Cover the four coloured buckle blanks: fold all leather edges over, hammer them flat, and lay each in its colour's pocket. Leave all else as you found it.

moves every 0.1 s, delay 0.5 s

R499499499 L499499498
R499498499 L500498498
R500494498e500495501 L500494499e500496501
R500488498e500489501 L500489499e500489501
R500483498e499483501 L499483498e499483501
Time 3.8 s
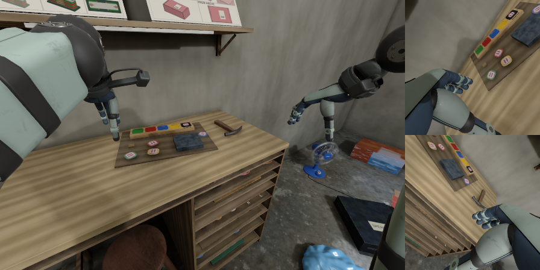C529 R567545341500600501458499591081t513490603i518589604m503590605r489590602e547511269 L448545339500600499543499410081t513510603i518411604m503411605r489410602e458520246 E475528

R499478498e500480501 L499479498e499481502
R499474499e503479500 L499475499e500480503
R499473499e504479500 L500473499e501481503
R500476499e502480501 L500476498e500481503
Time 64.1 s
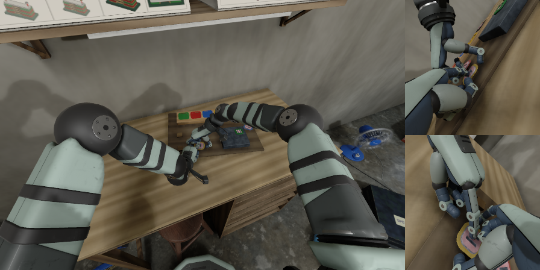C548 R498645364501600490400501505035t513506593i513571593m505536562r492534556e553566316 L491649348505595532483532407000t527435580i525398598m505466554r492468549e454550297 E492548

Rt501506499i501494498m500500497r500500497 Li499518507
Li499519507
R500500501t501508499i501493499m500500497 Li499520507
R500498501t500507499i501493499m500500497r500500498 Li499520507
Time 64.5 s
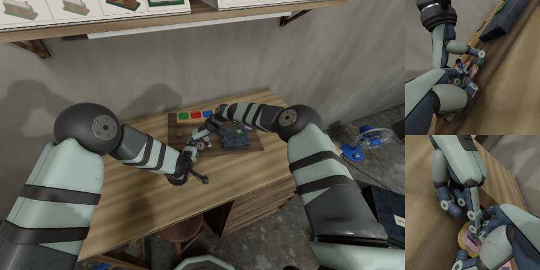C548 R498646364501599490400501505028t513511591i513567591m505537562r492534555e554566315 L491649348505595532483532407000t527435580i525399598m505466554r492468549e454550297 E492548

R499497500t500507499i501494499r500500498 Li498521507
R499497500t501508499m500500497r500500498 Li498522507
R499496501r500500498 Li498523507
R499496501i501494498m500500497r500500498 Li498524507
R499496501500500499500r500500498 Li498525506
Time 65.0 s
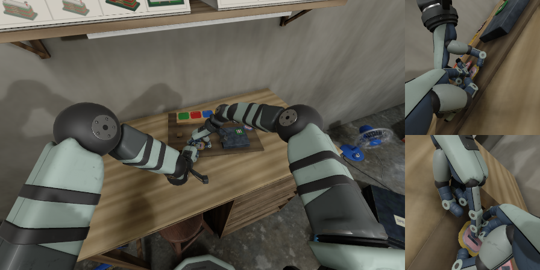C548 R498646364501599490400501505024t513513590i514563591m505537559r492534553e554565315 L491649348505595532483533407000t527435580i525401599m505466554r492468549e454550297 E492548

R500498500500500497500t500506499i501495498r500501498 Li498525506
R500498500500500497500t500504499i500498500m500501499r500501499 Li497526506
R499499500499500497500m500501501r500501500
R499499501499500496500t500504499i500497500r500501501 Li497525506
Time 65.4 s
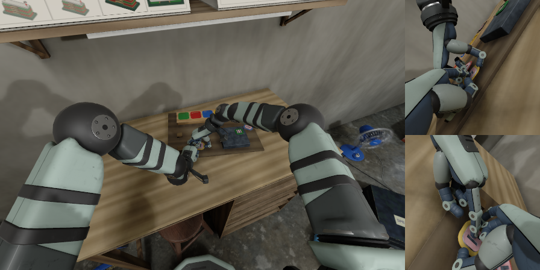C548 R498645364501599490400501505023t513514591i514563591m505537556r492534550e554564315 L491649348505594532483533407000t527435580i525402599m505466554r492468549e454550296 E492548

R499500501500500495500t501506498i501496499m500500502 Li497526506
R499500501500500495500i501495499
R499500500500500495500t501506499i501495499m500499500 Li497527506
R499500500500500496500t501507499i501494498m500500499r500500499
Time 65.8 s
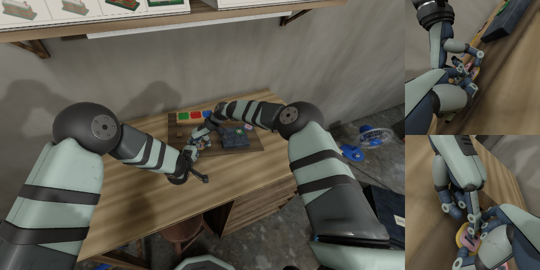C548 R498644364504599490400505505022t513515591i514561591m505537554r492535548e552563315 L491648349505594533484533407000t527435580i525404600m505466554r492468549e454550296 E492548

R500500500499500496500t500506499i500494498m500500498 Li497528506
R501500501499500497500t499497501i499502501m500500505r500499505
Rm500500506r500499505 Li496529506
Rt500495501i500503501r500499505
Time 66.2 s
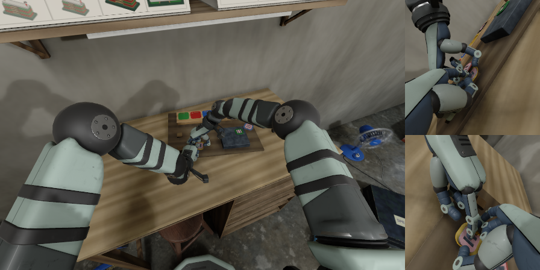C548 R498643364510599489401511505019t514517590i514560591m505537556r492535549e549562314 L491648349505594533484533407000t527435580i525404600m505466554r492468549e454550296 E492548

Rm500500504r500499503 Li496529506
R500501500500500505500i500501500
R500502500501501509500 Li497529506
R501502500501501508500
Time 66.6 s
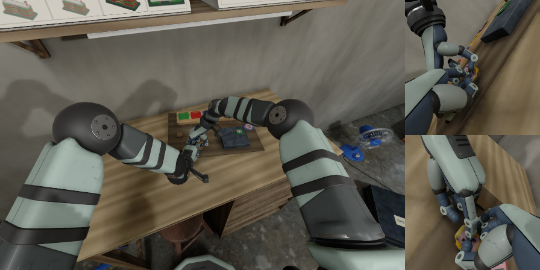C548 R498643364515598489401516505014t514522590i514559591m505537557r492535551e547561314 L491648349505594533484533407000t527435580i525405600m505466554r492468549e454550296 E492548

R500501500500500504500t500498500i500501500 L498512495
R499499501t499494501i499505500 L498497495
R499496501t497492501 L499482495i497529506
R500493499t499495500 L499477492
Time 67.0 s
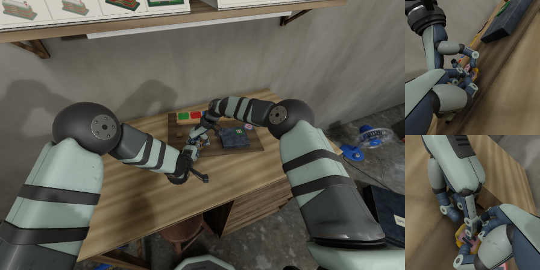C548 R498643364509599489401510506018t514518590i514561592m505537562r492533555e550562314 L491648349505594533484533407000t527435580i525405600m505466554r492468549e454550296 E492548

R500490497 L497480488i498517501
R500488497 L488486485i501490499
R500489498 L479493485t500498498i501484497
R499493499 L483497490i502482497
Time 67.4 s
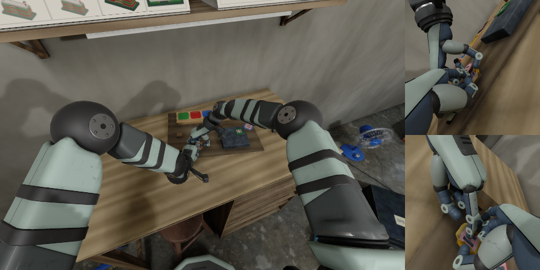C548 R498643363505599489400506505023t514515591i513564592m505537562r492533555e551562313 L491646348504595530483530406000t527435580i524415604m505466554r492468549e453545293 E492548

Li501489497
Li501491497
hold
hold
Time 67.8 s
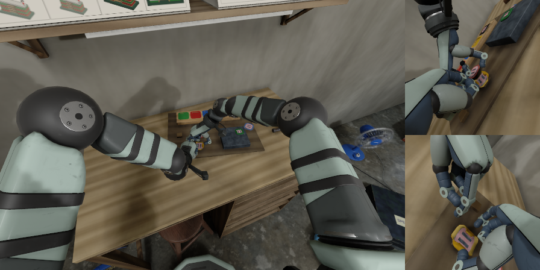C548 R498639363505599489400506505027t513511590i513566592m505537562r492533555e552559313 L487639343503596527483527405000t527436581i522426607m505466554r492468549e449538290 E492548

hold
R500500498
hold
hold
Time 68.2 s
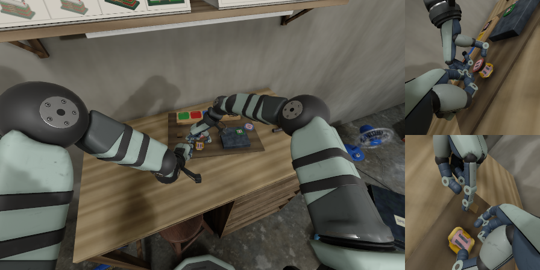C548 R498638363505599489400506506027t513511590i513566592m505537562r492533555e552558312 L485639341503596527483527405000t527435579i524410603m505466554r492468549e449538289 E492548

hold
R500499499500511500500t500497501i500504500 L498502501500509500500
R500499499501522500500t500495503i500506503e515494498 L497503503499518500500
R500499499501526500500t500495503 L494502506500523500500
R500499498501526500500 L493501507500524500500
R500499499501527500500 L491501509500524500500
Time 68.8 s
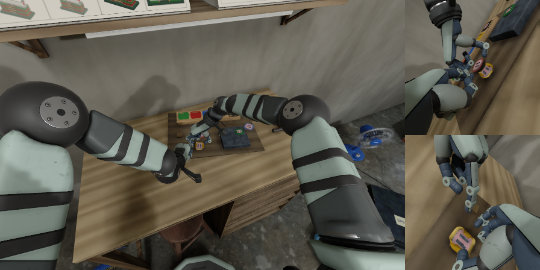C548 R498638363505599489400506505027t513511590i513566592m505537562r492533555e553558312 L485639341502596527483527405000t527435579i524408602m505466554r492468549e449538290 E492548

R500499499501527500500 L491500511500523499500
R501499499501526500500 L490500512500523499500
R500499499501526501500 L490500513500524500500
R500499499501526500500 L492501514500524500500
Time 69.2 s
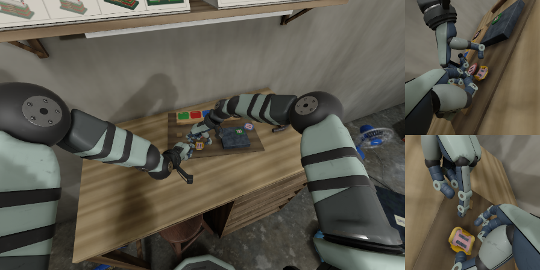C548 R498638363502599489406506535035t513507593i513572594m505537562r492533555e559554311 L484640343509597524459526412000t527435579i524408602m505466554r492468549e437539290 E492548

R501499499501527500500 L494501514499523500500
R500499499501527500500 L495501514499523500500
R501499499501527500500 L497500514499523500500
R500499499501526500500e486502502 L498501515499523500500
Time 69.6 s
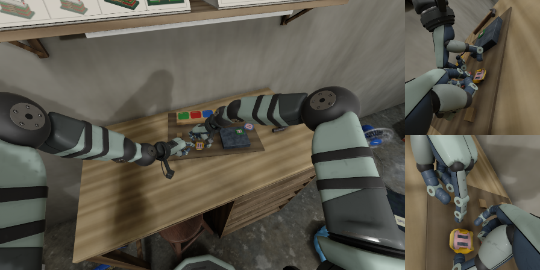C548 R498638363497599490427504568036t513506594i513572595m505537562r492533555e562551310 L480640348517597519433526431000t527435579i524408602m505466554r492468549e429544291 E492548

R500499498501526500500 L500501515500523500500
R501500499501524500500 L502501514500521500500
R500499499501523500500 L503501513500519500500e510559506
R500499499500517500500 L500501509500514500500e511551502
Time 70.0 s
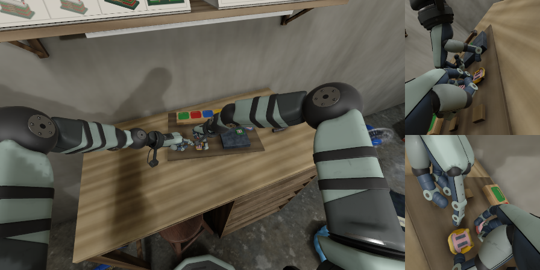C548 R498638363492599493459503591036t513506594i513572595m505537562r492533555e558549309 L478641354523597512413525457000t527435579i524408602m505466554r492468549e427554294 E492548

R500499498500508500500
hold
hold
hold
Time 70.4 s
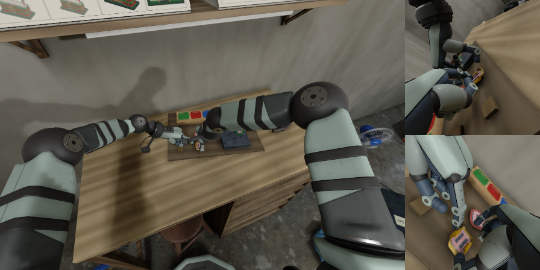C548 R498638363490599498494502600036t513506594i513572595m505537562r492533555e551550310 L478642361525597503404525487000t527435579i524408602m505466554r492468549e430575298 E492548

hold
R500500500
R501500500 L501498498
L502498497
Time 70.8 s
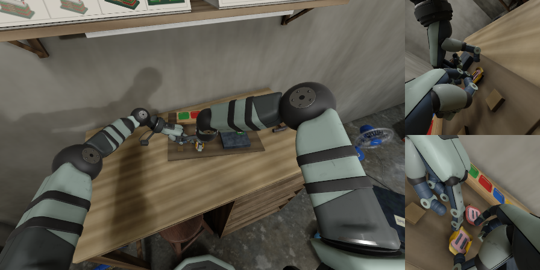C548 R498638363490599499505502600036t513506594i513572595m505537562r492533555e549550310 L478642363526597501403526496000t527435579i524408602m505466554r492468549e432581298 E492548

R501500499
hold
hold
R499507499 L508505498
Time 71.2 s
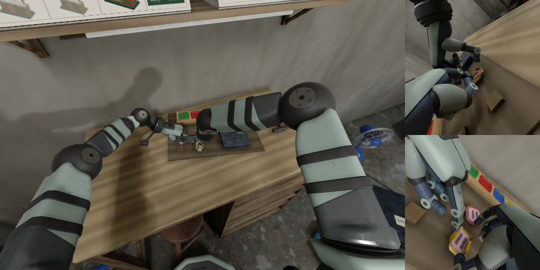C548 R498638363490599499505502600036t513506594i513572595m505537562r492533555e549550310 L478642363526597501403526496000t527435579i524408602m505466554r492468549e432580298 E492548

R498514499500501500500 L514511498
R499515498 L514514498
R500510498 L508513498
R501507498 L503511497
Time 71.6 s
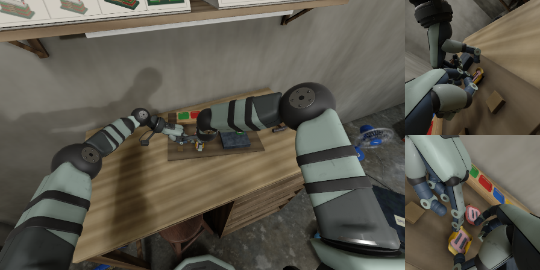C548 R498638363490599499505502600036t513506594i513572595m505537562r492533555e549550310 L478642363526597501403526496000t527435579i524408602m505466554r492468549e431580298 E492548

R501506499501500500500 L500511496
R501506500 L500514496i500502501
R501506500 L500517497i501503501
L501516497i501505503
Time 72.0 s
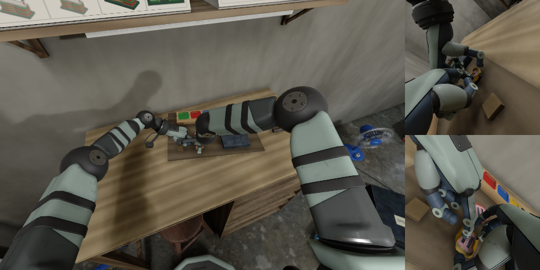C548 R497644363490599499506502600036t513506594i513572595m505537562r492533555e547553311 L483646363526597501404526496000t527435579i524406601m505466554r492468549e435585298 E492548

Rt500501499i500498498 Li501508504
Rt500505497i500495497 Li501511506
Rt500506498 Li501513507
Rt500506498i500495499 Li501515507
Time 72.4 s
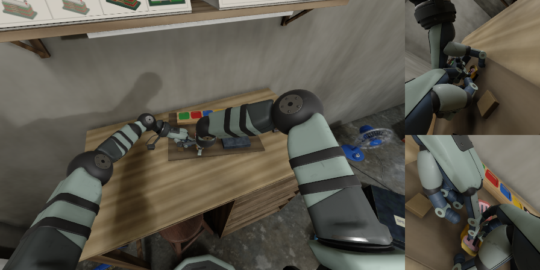C548 R498645364490599500506500600036t513506594i513572594m505537562r492533555e547555312 L483648364528596502404528496000t527435579i524400598m505466554r492468549e436589299 E492548

Rt500504499i500495500
Rt501504499 Li500517507
Rt500501500i500499500 L504511496i500517507
Rt500503500i500497500m500500499r500501499 Li499519508
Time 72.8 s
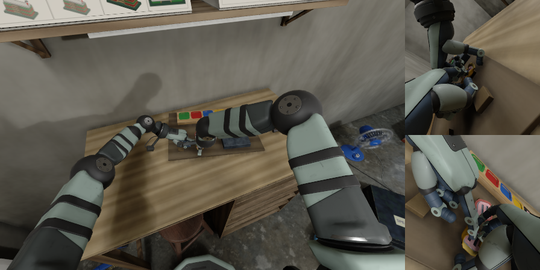C548 R498646364490600500506501600032t513508592i513569592m505537562r492533555e547555312 L482649364530595502405530496000t527435579i525396596m505466554r492468549e436590299 E492548

Rt500506499i501495499m500500497r500500498 Li499520508
Rt500507499i501494499r500500497 Li499521508
Ri501493499m500500497 Li499522508
R501500499m500500497r500500498 Li499524507
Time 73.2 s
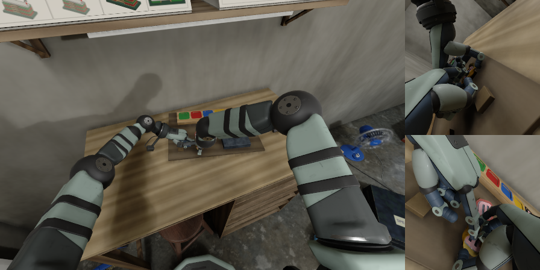C548 R498646364490599500506500600026t513513590i513566591m505537562r492533555e547555312 L482649364530595502405530496000t527435579i525399598m505466554r492468549e436590298 E492548

R501499500r500500498 Li499525507
R501498500t501506499i501495499m500500497r500500498 Li499526507
R501496500i500496499r500500498
Rt500505499i500497499m500500498r500500498 Li498525507
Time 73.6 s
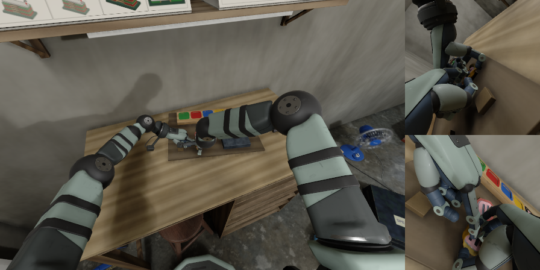C548 R498646364490599500506500600025t513514590i513566591m505537560r492534553e547555312 L482648364530595502405530496000t527435579i525400598m505466554r492468549e436590298 E492548

R501495501i500496499m500500498r500501498 Li498526507
R501495501499500501500t500505499i501495498m500500498
R501496501498500501500t500506499i501494498r500501499 Li497528507
R501498500497500500500t501506499i501493498m500501498r500501499 Li497529507
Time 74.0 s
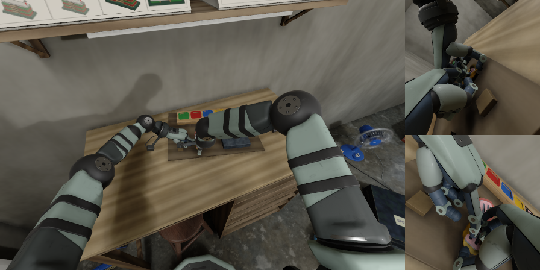C548 R498646363490600500506501600021t513516590i514563591m505537556r492534550e547555312 L483648364531595502405531496000t527435579i525403599m505466554r492468549e435590298 E492548

R501499501496500500500t500504499i500496499m500501500
R501499501496500500500m500500501r500501501 Li497530506
R501499501496500501500 Li497531506
R501499501495500500500 Li497532506
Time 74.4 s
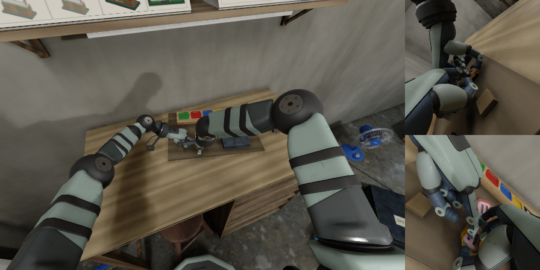C548 R497644363489599498506503600021t513516590i514563591m505537554r492535548e547554312 L483648364531595502405531496000t527435579i525403600m505466554r492468549e435590298 E492548

R501500501495500500500t501505499i501496499m500500501
R500500501495500500500t501505499i501495499 Li497532506
R500500500496500501500t501505499i501494499m500500499r500500499 Li497533506
R500500500t500504499
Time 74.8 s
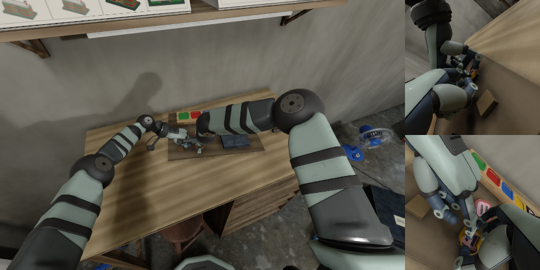C548 R497644364489599493506507600020t513517590i514562591m505537554r492536548e548554312 L483648364531595502405531496000t527435579i524404600m505466554r492468549e435590299 E492548

R500501499498500500500t500503500r500500498
R500501499t500496502i500500501m500499508r500498507 Li497532505
R500501499500500500500r500497506
R500502498505500500500t500495501r500498506 Li497532505
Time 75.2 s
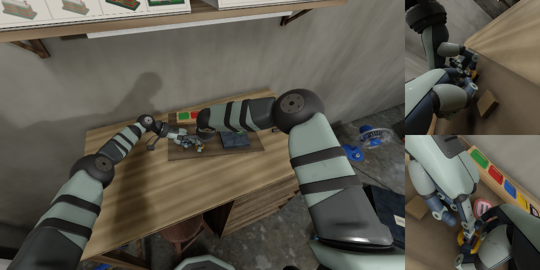C548 R498643364489598486506515599014t514522589i514560591m505537555r492536549e547554312 L483647364531595502405531496000t527435579i524405601m505466554r492468549e435590299 E492548

R500503498507500500500t500496501r500500503 Li497533505
Rt500496501
hold
R500501501t500498502i500499500 L500501500500500500500i497533504
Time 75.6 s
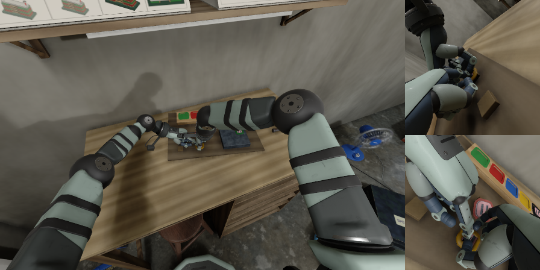C548 R498643364489598485506516599012t514523590i514559591m505536557r492534551e547554312 L483647364531595502405531496000t527435579i525406601m505466554r492468549e435590299 E492548

hold
Rt500501500i499499499 Li497529502
Ri500499499 Li496525501
Li496523501
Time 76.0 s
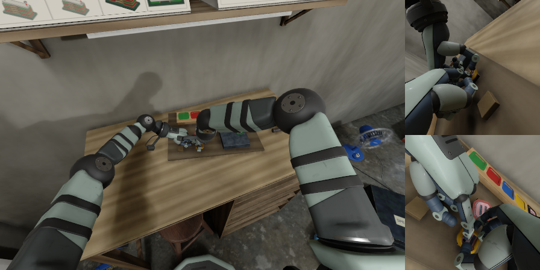C548 R497643364489599491506510599017t514519590i514561592m505536562r492534555e547554312 L483647364531595502405531496000t527435579i524406601m505466554r492468549e435590299 E492548

Li497521501
Li497520501
R500501500502500500500 L496515496499500506500i497518501
R500502499504500500500t500499500i500502501 L496521495498501510500i497517501
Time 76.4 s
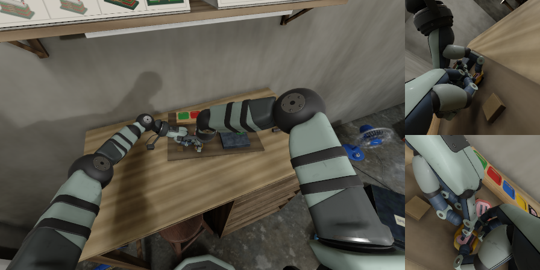C548 R497643363489599491506510599017t514518591i514560592m505536562r492534555e547554311 L484645364534594503406534496000t527435579i525418605m505466554r492468549e434589298 E492548

R500501499t499495500i499506500 L497508494i497517502
R500498500t499494500i499508500 L500491495i498516503
R501495502i499507500 L497482497499500505500
R501491500i500502500 L492479497i500503500
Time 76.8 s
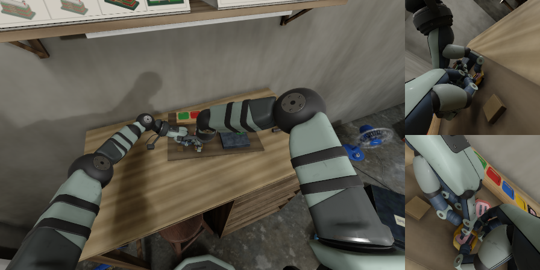C548 R497643364489599491506509599016t514519591i514559591m505536562r492534555e547554312 L484645364533594503406533496000t527435579i524418605m505466554r492468549e435589298 E492548

R500488497 L479484495i502486497
R500488497 L468491494i502482496
R500492499i500499500 L474496495i502485497
R500497499500500499500 L489499497i501492498
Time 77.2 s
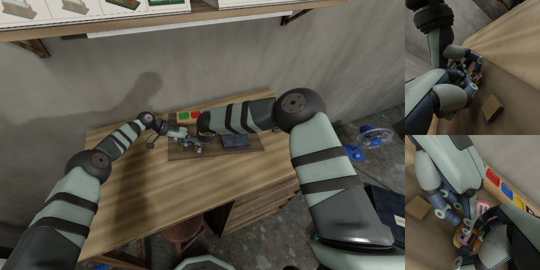C548 R497642363489599494506507600025t513514591i513567591m505536562r492534555e548553310 L482642362526596500404526496000t527435580i522427606m505466554r492468549e434581298 E492548

hold
R501500499
hold
hold
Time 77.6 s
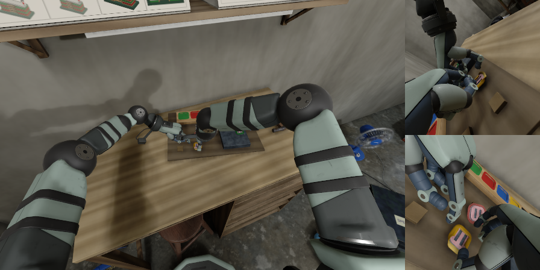C548 R498638363489599494506506600026t513513591i513566591m505536562r492534555e549550310 L472638362525597501403525496000t527435579i524411603m505466554r492468549e428576297 E492548

R500501499t500497500i500503500 L509505499
R500501499501500500500t499493503i499506503 L518512500
R501502499 L523515500
Rt501496503 L522515500
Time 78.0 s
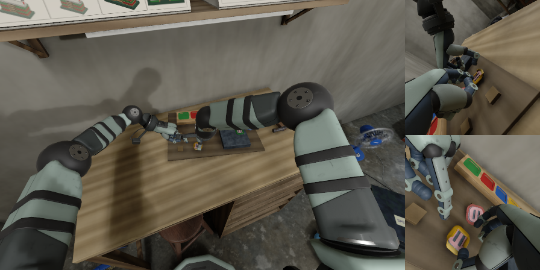C548 R497638363490599494506506600026t513513591i513566591m505536562r492534555e548550310 L472638361525597501403525497000t527435579i524408602m505466554r492468549e427577297 E492548

R501501498501500500500t500499501 L516514500
R500501498 L508513499
R500501499 L503511498
R500502500501499500500 L501512497
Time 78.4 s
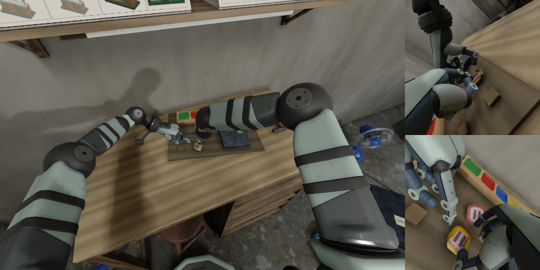C548 R497638363490599495506505600032t513509592i513570593m505536562r492534555e548550310 L476642362525597500403525497000t527435579i524408602m505466554r492468549e432580298 E492548

L501512497
R502502500 L503511497
R502502500 L505510497i499505502
L507510497i499506503
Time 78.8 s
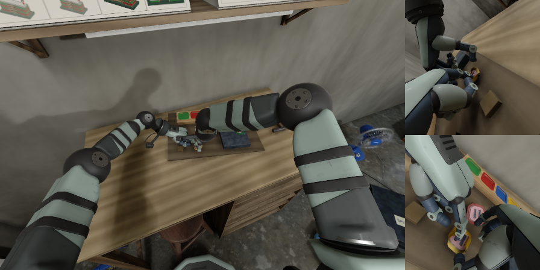C548 R497639363490599496506504600035t513506594i512572594m505536562r492534555e548551310 L482646363526597501403526497000t527435579i525406601m505466554r492468549e435586298 E492548

R502501500501500501500 L509510497i499507503
R502501500 L510510497i499508503
R502502500501500500500 Li499509504
L506511497i499509504
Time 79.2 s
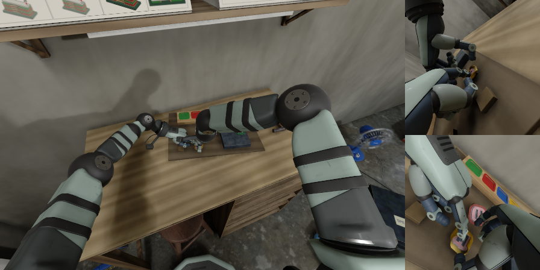C548 R498640363490599497505504600035t512507594i512572594m505536562r492534555e548551311 L482648364528596501404528497000t527435579i525402599m505466554r492468549e436588298 E492548

R501501500 L503514497i499510504
R501501500 L502516497
Li498512505
L504514496i498514506
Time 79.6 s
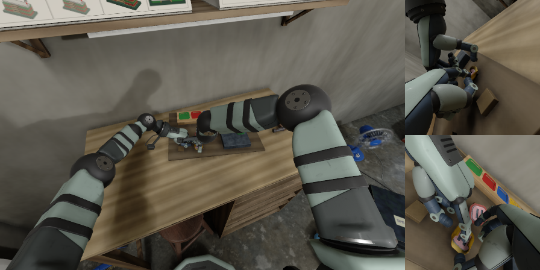C548 R498640363489599498505503600035t512507594i512572594m505536562r492534555e549552311 L483648364528596501404528497000t527435579i525402599m505466554r492468549e437589299 E492548

Li498516507
Li498517507
Li498519508
Li498520508
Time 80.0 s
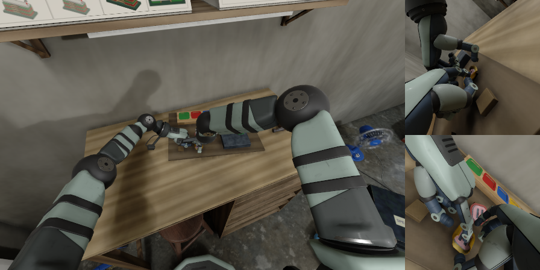C548 R498641364490599498505502600035t512507594i512572594m505536562r492534555e548552311 L483648364529596502404529497000t527435579i525400598m505466554r492468549e437591299 E492548

R503500501 Li498521508
Li498521508
Li498523508
R502501501 Li498524508
L504515497i498526507
Li498527507
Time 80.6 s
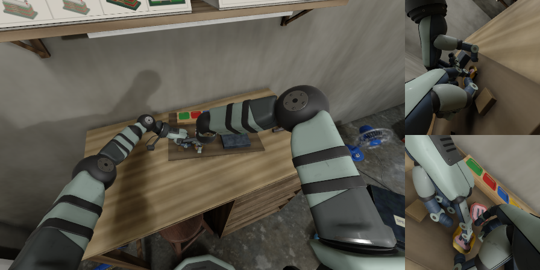C548 R498641364490599498505502600035t512507594i512572594m505536562r492534555e548552311 L483648364530595502405530497000t527435579i525400599m505466554r492468549e437591299 E492548

L505514497i497528507
L505511497
L506510497
L507511497i497526505
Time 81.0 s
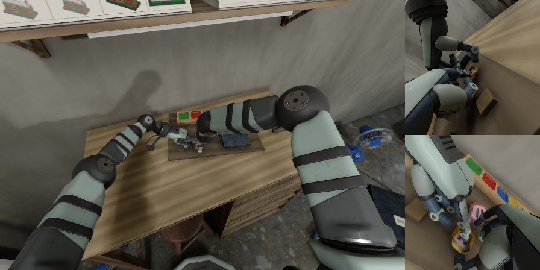C548 R498641364490599498505502600035t512507594i512572594m505536562r492534555e548552312 L483648364530595502405530497000t527435579i525402600m505466554r492468549e437591299 E492548

L507512497
L507513497
L507515497i497520504
Li497519503
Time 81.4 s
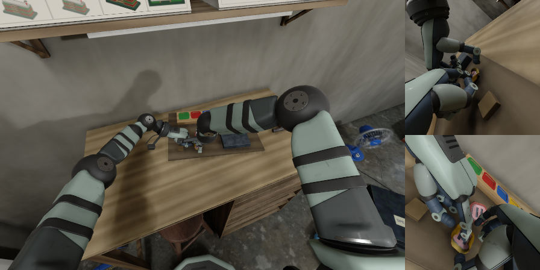C548 R498641364490599498505502600035t512507594i512572594m505536562r492534555e548552311 L484647364530595502405530497000t527435579i524408602m505466554r492468549e437589299 E492548

L503519497
L500523497
L499524497i497517503
Li497517504
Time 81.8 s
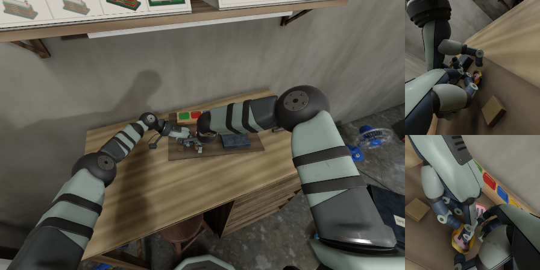C548 R498641364490599498505502600035t512507594i512572594m505536562r492534555e548552312 L486646364530595502405530497000t527435579i524413604m505466554r492468549e438588299 E492548

Li498518504
hold
hold
R500502501 L503518497i497521505
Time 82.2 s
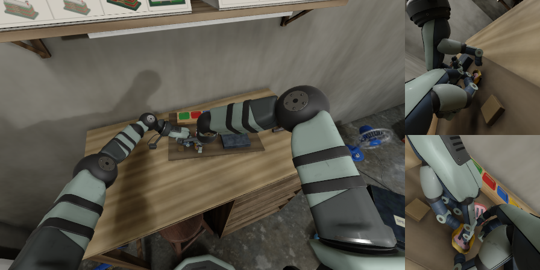C548 R498641364490599499505502600035t512507594i512572594m505536562r492534555e548552312 L485647365531595502405531497000t527435579i524409602m505466554r492468549e438590299 E492548

R498504501 L502517497i497522505
R499506500501500500500
R500507499503500500500 L502516497
R501508499 Li497523506
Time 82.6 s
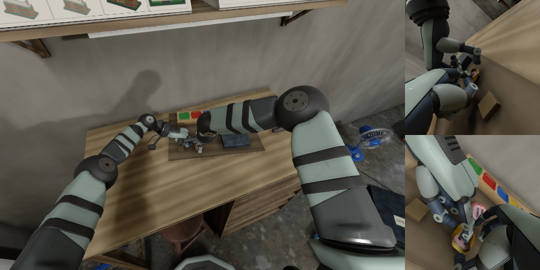C548 R498641364490599498505502600035t512507594i512572594m505536562r492534555e548552312 L484647364531595502405531497000t527435579i525406601m505466554r492468549e438591299 E492548

R501507500 Li497524506
R501506500501500500500
R501505500
hold
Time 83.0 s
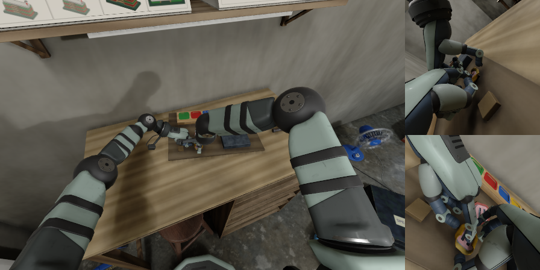C548 R497643364490599500505500600035t512507594i512572594m505536562r492534555e547553312 L484647364531595502405531497000t527435579i524406601m505466554r492468549e437590299 E492548

hold
R501505501t501499501 Li498524505
Rt501504498i501497497
Rt501508497i501493497 Li498525505
